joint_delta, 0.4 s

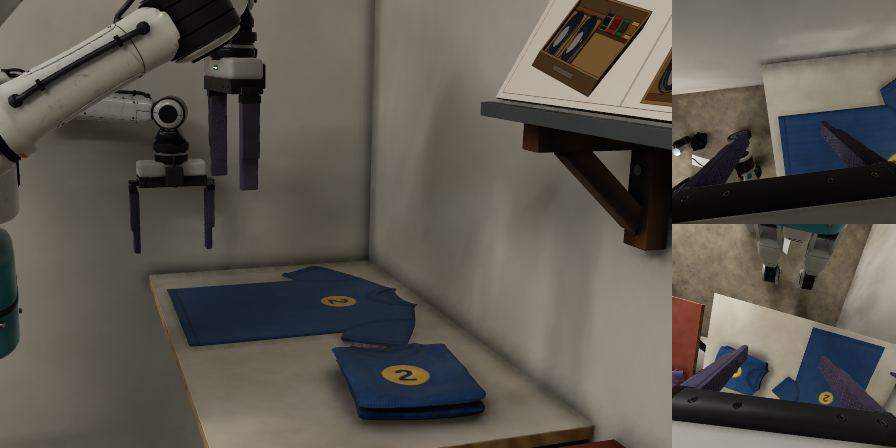R joints 120 6 -95 74 -60 97 -113, 440 20 303, 0 0 -100, -3 100 0, 128. L joints 105 74 -109 93 94 -85 106, 442 456 98, 0 0 -100, 100 -6 0, 128. Torso joints 338. Base. Camera 111 -1132 489, 38 90 -21, 92 -39 2

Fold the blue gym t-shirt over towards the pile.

R500498501499500500501500 L509424473461526521492500 B500500538
